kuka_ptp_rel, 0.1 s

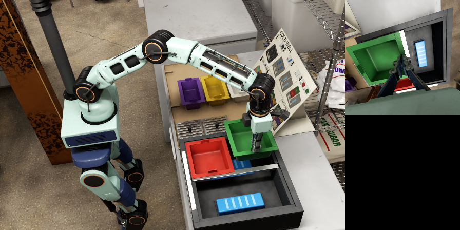R joints 19 50 -18 58 14 74 -35, 595 -302 223, 0 -1 -100, 0 -100 1, 3. Torso joints 431. Base. Camera 290 -1151 1316, 2 70 -72, 99 -12 -9

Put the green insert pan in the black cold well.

PTP_REL {A1 0.16, A2 0.49, A3 0.07, A4 -0.28, A5 0.06, A6 -0.21, A7 -0.06}
GRIP(0.0)
